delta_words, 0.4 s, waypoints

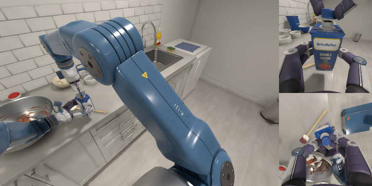R -288 384 419, 1 100 3, 57 2 -82, 18, tips 0 -18 145, 12 16 146, -12 18 146. L -291 471 419, 58 17 80, 81 0 -59, 49, tips 0 34 145, 12 -32 146, -12 -32 146. Camera 614, 1 68 74, 100 -1 0

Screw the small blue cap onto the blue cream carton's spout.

R up 1 away 2 close 15t500511496i500493498m500489496 L right 0 close 15t500486497i500512498m500512498
